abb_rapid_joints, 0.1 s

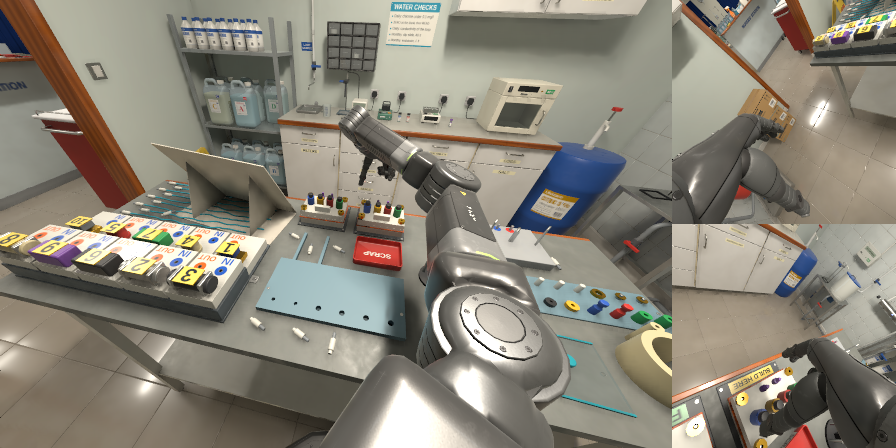R joints 86 68 -70 61 43 -109 95, 426 -683 171, 0 -1 -100, -40 -91 1, 96, tips 15 -9 124, 24 102 126, 7 103 125, -10 40 66, -22 39 59. L joints 69 109 -22 101 108 -96 3, 261 522 386, 0 0 -100, -100 0 0, 96, tips 15 12 123, 21 -106 124, 4 -106 125, -13 -107 122, -28 -104 102. Torso joints 286. Base. Head -48 38. Camera 71 -65 538, 50 -59 -63, -74 -67 3
T_ROB_R: MoveAbsJ [86.5,67.8,-69.5,61.2,42.5,-108.9,95.4], vmax, fine, tool0;
T_ROB_R: g_MoveTo 96.0;
T_ROB_R: Set_thumb [14.6,-8.6,123.9];
T_ROB_R: Set_index [24.2,101.8,125.6];
T_ROB_R: Set_middle [6.6,103.3,125.4];
T_ROB_R: Set_ring [-9.9,39.9,65.6];
T_ROB_R: Set_little [-21.6,39.3,59.1];
T_ROB_L: MoveAbsJ [68.6,109.4,-21.5,100.6,108.4,-95.6,3.2], vmax, fine, tool0;
T_ROB_L: g_MoveTo 96.0;
T_ROB_L: Set_thumb [15.1,12.0,123.1];
T_ROB_L: Set_index [21.1,-105.7,124.2];
T_ROB_L: Set_middle [4.0,-106.2,125.3];
T_ROB_L: Set_ring [-12.5,-106.9,121.5];
T_ROB_L: Set_little [-28.1,-104.4,102.2];
Set_torso [286.1];
Set_base [0.0,0.0,0.0];
Set_head [-48.2,37.6];

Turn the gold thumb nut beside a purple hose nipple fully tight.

T_ROB_R: MoveAbsJ [84.1,79.2,-67.7,74.4,46.4,-105.2,88.4], vmax, fine, tool0;
T_ROB_R: Set_thumb [14.6,-12.0,122.7];
T_ROB_R: Set_index [24.2,106.0,124.2];
T_ROB_R: Set_middle [6.5,106.6,124.8];
T_ROB_R: Set_ring [-9.9,39.9,65.8];
T_ROB_R: Set_little [-21.0,39.1,58.3];
Set_base [0.1,-0.1,0.0];
